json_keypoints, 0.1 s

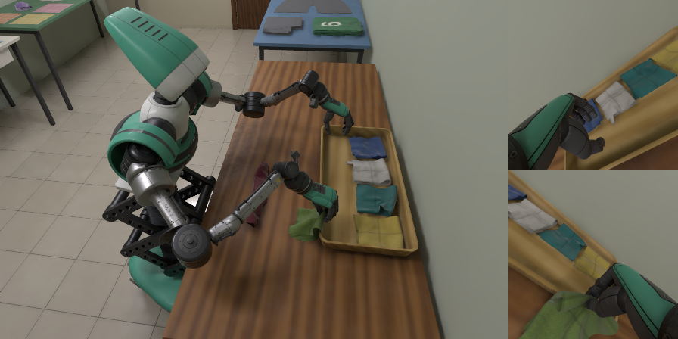R 611 -157 854, 13 0 -99, 99 1 13, 0, tips 14 35 126, 21 48 125, 4 51 126, -13 47 121, -28 49 110. L 645 174 935, 7 0 -100, -100 -2 -7, 39, tips 15 -20 124, 21 -74 125, 4 -74 125, -12 -75 122, -28 -77 109. Base. Camera 527 -904 1680, -14 74 -66, 99 15 -3
{"right": {"points": [594.8, -157.1, 973.1, 601.1, -156.8, 852.8, 620.9, -156.7, 855.5], "thumb": [14.1, 34.9, 125.8], "index": [21.1, 48.1, 124.8], "middle": [4.2, 50.7, 126.2], "ring": [-12.9, 47.3, 121.2], "little": [-28.1, 48.9, 109.5]}, "left": {"points": [637.4, 174.1, 1055.2, 615.9, 173.2, 933.4, 675.0, 174.3, 937.4], "thumb": [14.5, -20.0, 124.2], "index": [21.1, -74.3, 125.3], "middle": [3.8, -74.0, 125.4], "ring": [-12.4, -74.9, 121.7], "little": [-27.7, -76.6, 109.5]}, "base": [0.0, 0.0, 0.000]}

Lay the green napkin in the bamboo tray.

{"right": {"points": [608.7, -156.9, 972.6, 615.9, -157.0, 852.4, 635.7, -156.8, 855.2], "thumb": [16.2, 50.0, 121.6], "index": [20.5, 41.5, 122.6], "middle": [4.1, 45.4, 123.2], "ring": [-12.9, 47.6, 121.2], "little": [-27.6, 49.3, 109.5]}, "left": {"points": [637.5, 174.1, 1055.1, 616.0, 173.2, 933.4, 675.0, 174.3, 937.3], "thumb": [14.7, -20.1, 124.3], "index": [21.1, -74.4, 125.3], "middle": [3.8, -73.6, 125.3], "ring": [-12.3, -74.3, 121.7], "little": [-27.6, -76.2, 109.5]}, "base": [0.2, 0.2, 0.000]}
